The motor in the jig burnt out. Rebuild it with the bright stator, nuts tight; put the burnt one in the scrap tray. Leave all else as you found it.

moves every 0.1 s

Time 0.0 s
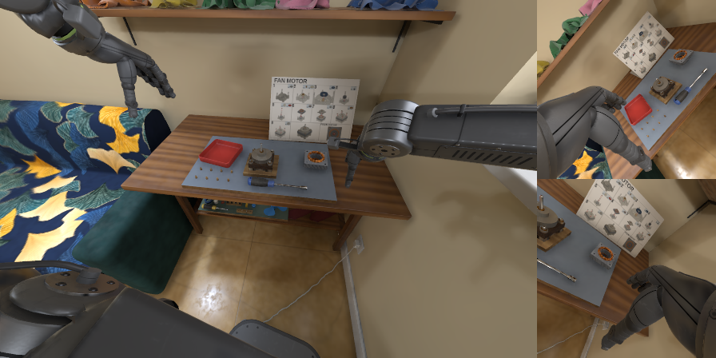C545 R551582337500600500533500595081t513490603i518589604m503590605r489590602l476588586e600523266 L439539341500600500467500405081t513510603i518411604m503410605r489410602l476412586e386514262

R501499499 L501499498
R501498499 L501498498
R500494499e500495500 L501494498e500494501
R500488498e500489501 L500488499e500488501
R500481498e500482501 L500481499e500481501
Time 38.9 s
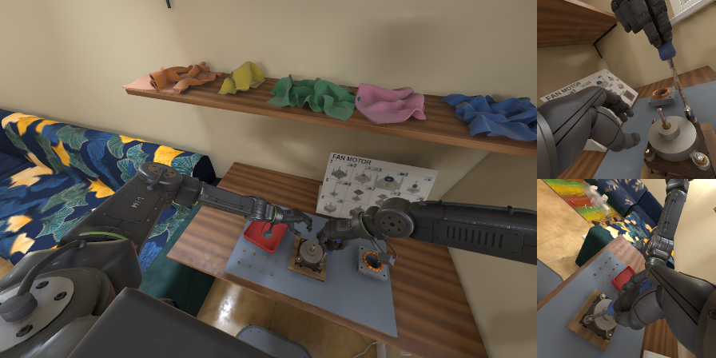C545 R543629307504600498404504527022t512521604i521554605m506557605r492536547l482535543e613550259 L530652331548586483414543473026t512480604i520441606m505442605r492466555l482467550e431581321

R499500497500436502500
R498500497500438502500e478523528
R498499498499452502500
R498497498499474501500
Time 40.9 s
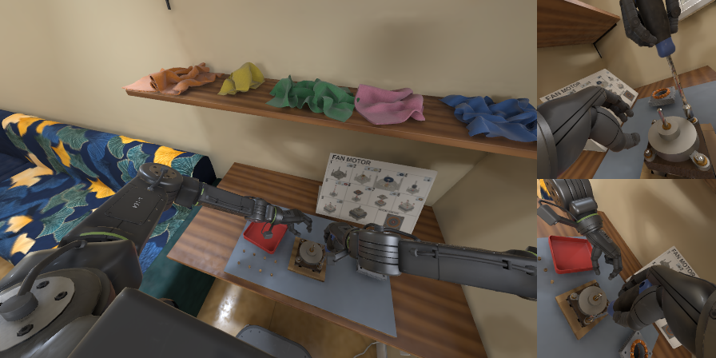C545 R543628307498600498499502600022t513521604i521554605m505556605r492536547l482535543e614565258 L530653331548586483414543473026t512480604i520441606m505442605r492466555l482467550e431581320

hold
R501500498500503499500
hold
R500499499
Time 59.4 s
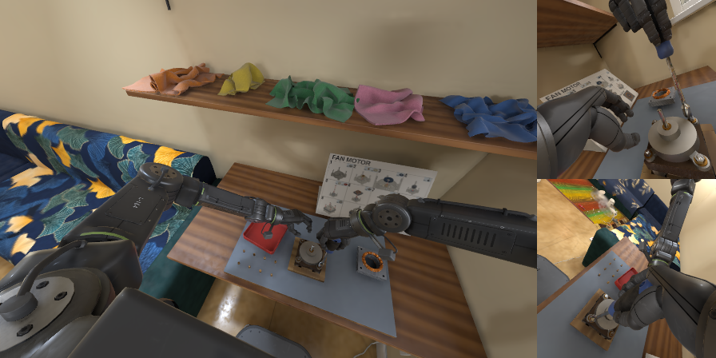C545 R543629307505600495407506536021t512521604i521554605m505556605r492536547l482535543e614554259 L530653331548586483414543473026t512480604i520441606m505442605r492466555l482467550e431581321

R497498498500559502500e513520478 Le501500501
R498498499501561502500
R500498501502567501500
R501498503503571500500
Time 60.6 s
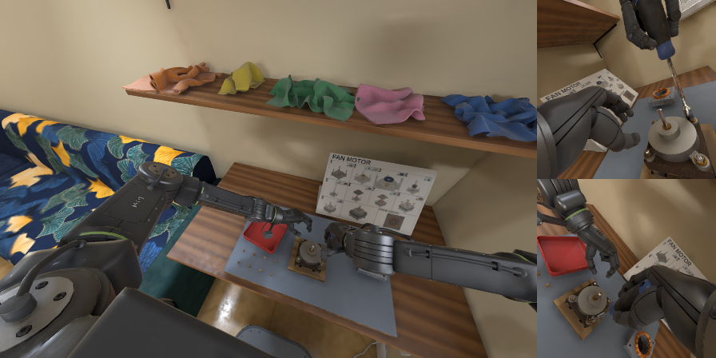C545 R543629308496600496504504600021t512521604i521554605m505556605r492536547l482535543e613569257 L530652331548586483414543473026t512480604i520441606m505442605r492466555l482467550e431581321

R499502498499464500500
R499502498499445500500
R500502497499434500500
R501502497500432501500
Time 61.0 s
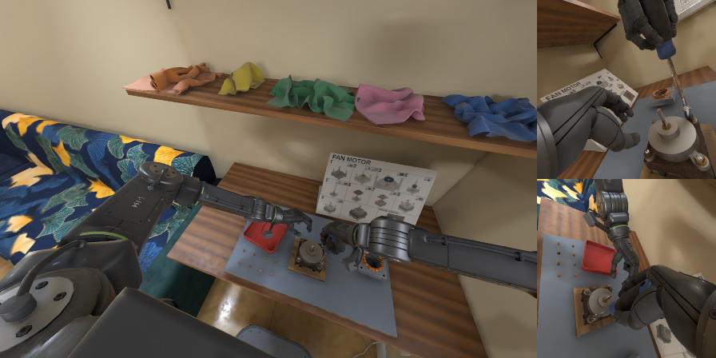C545 R543629307500600493457506590021t512522604i521554605m505557605r492536547l482535543e617563253 L530652331548586483414543473026t512480604i520441606m505442605r492466555l482467550e431581321

R501502499500435501500
R501502500501437501500
R501502501501437501500
R500502499500432502500
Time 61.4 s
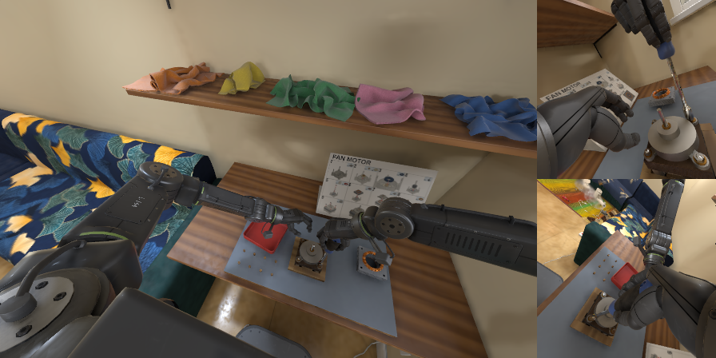C545 R543629307505600496405506531021t513522604i521554605m505557605r492536547l482535543e616556256 L530652331548586483414543473026t512480604i520441606m505442605r492466555l482467550e431581321

R500502498499428502500
R499501498499432502500e474516534
R499501498499443502500
R499499498
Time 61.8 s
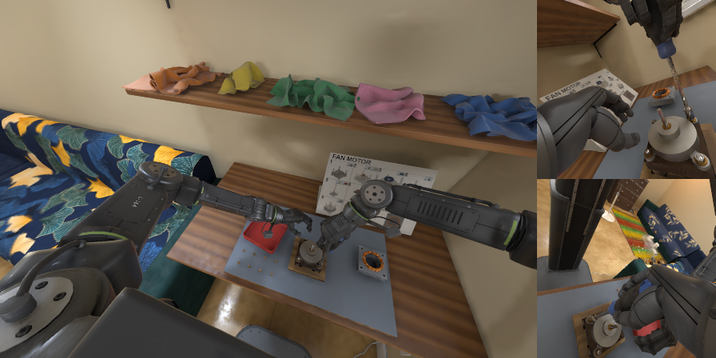C545 R543628307506600499408505462021t513522604i521554605m505556605r492536547l482535543e609561265 L530652331548586483414543473026t512480604i520441606m505442605r492466555l482467550e431580321

R499497498500487500500
R499496499500507500500
R500496499500521500500
R500497499500540500500e517492479
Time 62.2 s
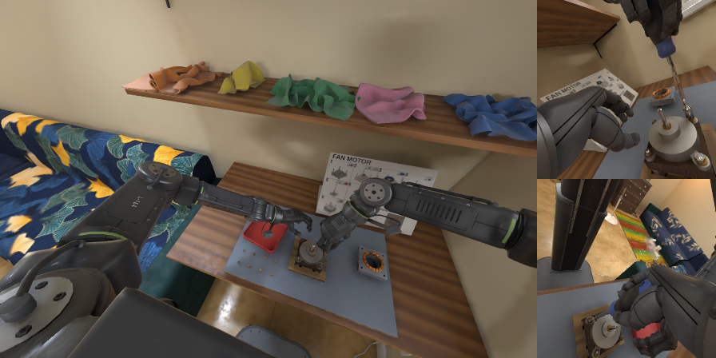C545 R543627306506600498407505464021t512522604i521554605m505556605r492536547l482535543e608561265 L530652331548586483414543473026t512480604i520441606m505442605r492466555l482467550e431580320

R500498499500556500500
R500498500501564500500
R499498500501565501500e515477478
R498498500501562501500
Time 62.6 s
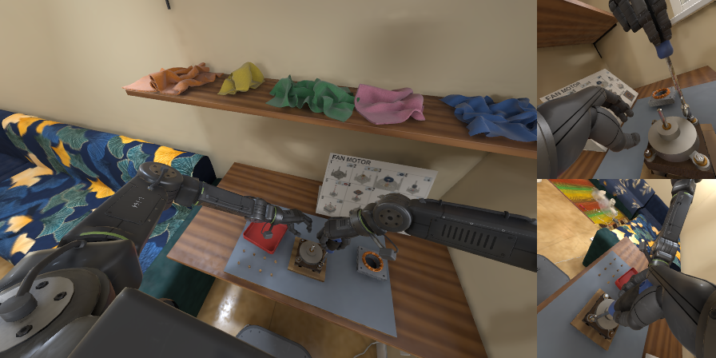C545 R543628307505600495407507536021t512522604i521554605m505556605r492536547l482535543e614557257 L530653331548586483414543473026t512480604i520441606m505442605r492466555l482467550e431581321

R498498499501558502500e506486490
R498498499501556502500
R498498500501559502500
R499497501502566501500
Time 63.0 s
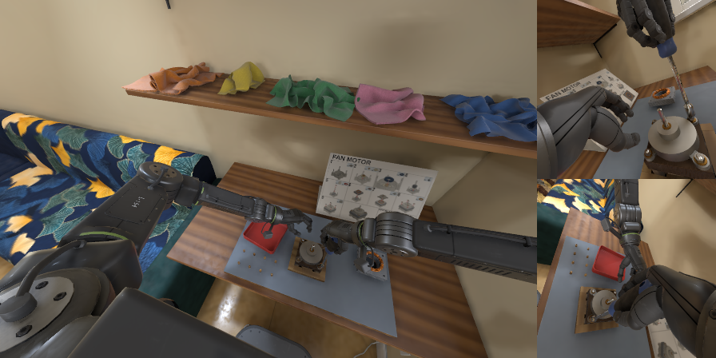C545 R543628306500600492447507584021t512522604i521554605m505556605r492536547l482535543e616556254 L530652331548586483414543473026t512480604i520441606m505442605r492466555l482467550e431581321

R500497502503565500500
R500497502503556500500e487526517
R500498501502539500500
R500498500502522500500
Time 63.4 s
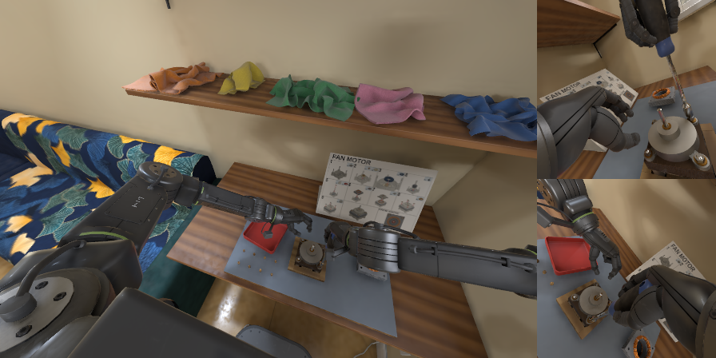C545 R543627307496600495502505600021t512522604i521554605m505556605r492536547l482535543e614565257 L530652331548586483414543473026t512480604i520441606m505442605r492466555l482467550e431581321

hold
R500499499
hold
hold
R499501499499500500500
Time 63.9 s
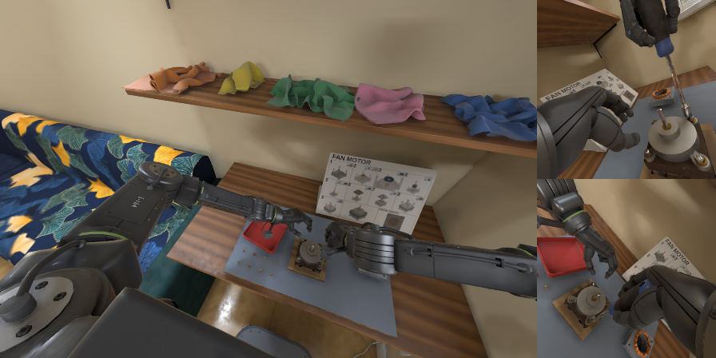C545 R543627307496600497507504600021t512522604i521554605m505556605r492536547l482535543e613566259 L530652331548586483414543473026t512480604i520441606m505442605r492466555l482467550e431581321

R499503498
R499504498
R499504498500499501500
R499503498500492501500
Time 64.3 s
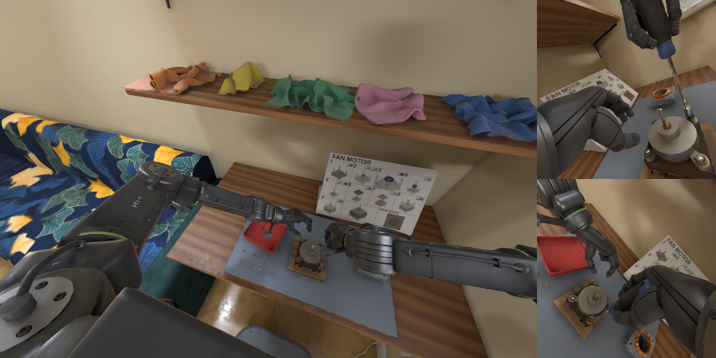C545 R543628307495600496507505600021t512522604i521554605m505556605r492536547l482535543e613567258 L530652331548586483414543473026t512480604i520441606m505442605r492466555l482467550e431581321

R499502498500482500500
R499503498499462500500e511484486
R499503498499444500500
R500502497499436500500e508462493
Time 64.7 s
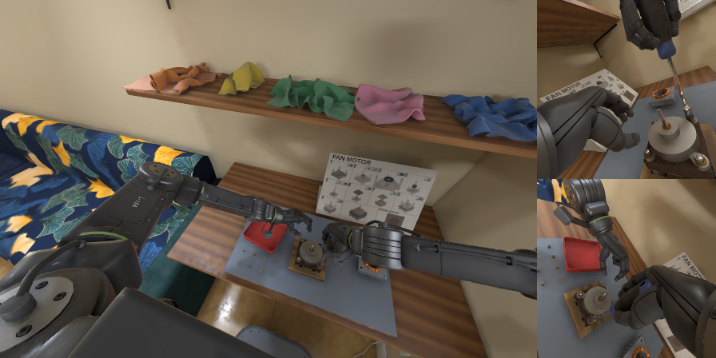C545 R543629307498600493473506596021t512522604i521554605m505556605r492536547l482535543e616563256 L530652331548586483414543473026t512480604i520441606m505442605r492466555l482467550e431581321

R500502497500438501500e498455506 Le502500501
R501502498500443502500
R501502500500447501500e491477514
R501502501500449501500e493508511
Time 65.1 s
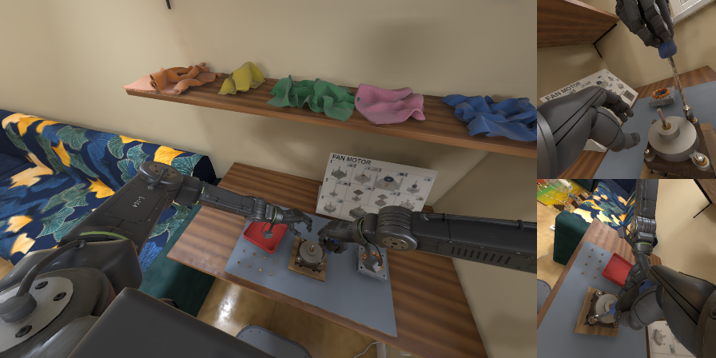C545 R543629306503600493419506559021t512522604i520554605m505557605r492536547l482535543e614549258 L530652331548586483414543473026t512480604i520441606m505442605r492466555l482467550e431581321

R500502500500448501500
R500502498499439501500
R500502497499432502500
R500502497499435502500e477521529
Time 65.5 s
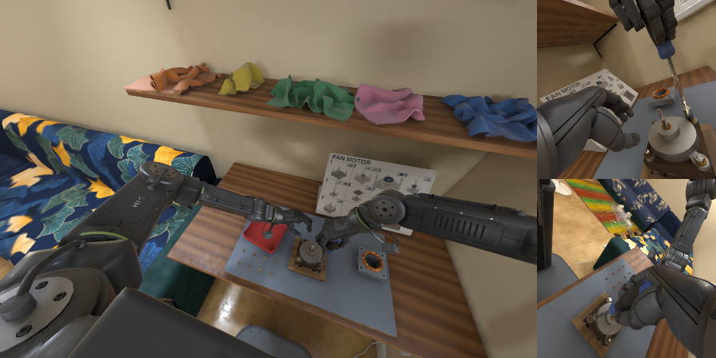C545 R543629307507600496400507499021t512522604i521554605m505556605r492536547l482535543e612557262 L530652331548586483414543473026t512480604i520441606m505442605r492466555l482467550e431581321

R499501498499446502500
R499499498
R499497498499489500500
R500496498500509500500
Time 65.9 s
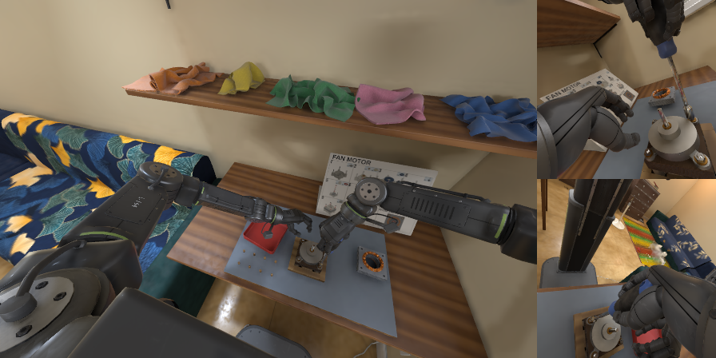C545 R543629306506600499411505456021t512521604i521553605m505556605r492536547l482535543e607560267 L530653331548586483414543473026t512480604i520441606m505442605r492466555l482467550e431581320

R499496498500523500500e510494489
R500497499500542500500e516489481
R500498500500557500500
R500498500500563500500
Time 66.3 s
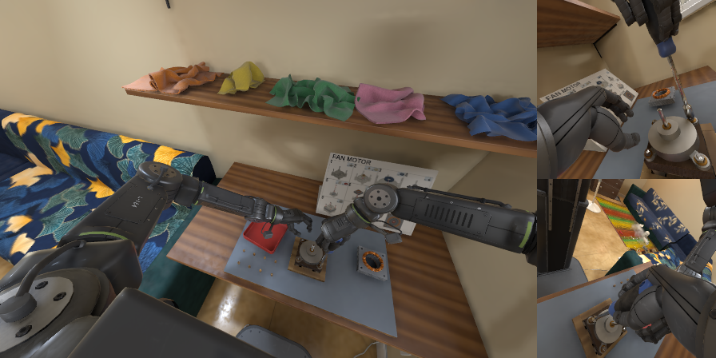C545 R543628306506600496401506492021t512521604i521553605m505556605r492536547l482535543e611557262 L530652331548586483414543473026t512480604i520441606m505442605r492466555l482467550e431580321

R499498500501561501500e512471482
R499498499501557501500
R498498499501554501500
R497498498501552502500
